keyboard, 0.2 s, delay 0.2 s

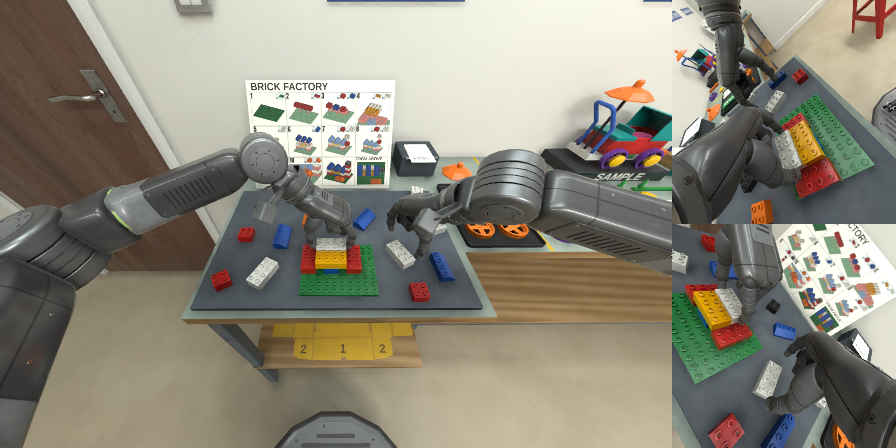R 144 361 305, 0 100 0, -47 0 88, 48, tips 15 4 124, 15 90 125, 6 43 74, -10 41 66, -21 39 60. L -10 373 303, 0 100 0, -100 0 0, 39, tips 15 -10 125, 15 -83 126, 7 -45 63, -10 -43 56, -22 -42 51. Base. Head 0 34. Camera 435, 0 72 70, 100 0 0

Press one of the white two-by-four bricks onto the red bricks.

R> x1 L> f2 x16 thumb 0 -5 -1 index 0 4 -1
